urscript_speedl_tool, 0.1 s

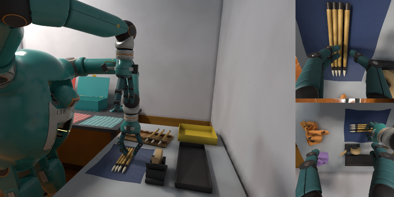R -77 128 645, 0 100 0, 15 0 99, 126, tips 0 -75 146, 12 74 147, -12 74 147. L -62 382 808, 1 100 0, 98 -1 -18, 23, tips 0 21 146, 12 -19 147, -12 -19 147. Base. Camera 420, 1 17 99, 100 -5 0

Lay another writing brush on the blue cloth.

speedl(in_tool([0.000, 0.000, 0.000, 0.00, 0.00, 0.00]), a=5) # right
rq_move(0) # right
set_thumb([0.000, 0.000, 0.000]) # right
set_index([0.000, 0.000, 0.000]) # right
set_middle([0.000, 0.000, 0.000]) # right
speedl(in_tool([0.062, 0.010, -0.068, 0.00, 0.00, 0.04]), a=5) # left
rq_move(208) # left
set_thumb([0.000, 0.000, 0.000]) # left
set_index([0.000, 0.000, 0.000]) # left
set_middle([0.000, 0.000, 0.000]) # left
set_base([0.000, 0.000, 0.00])
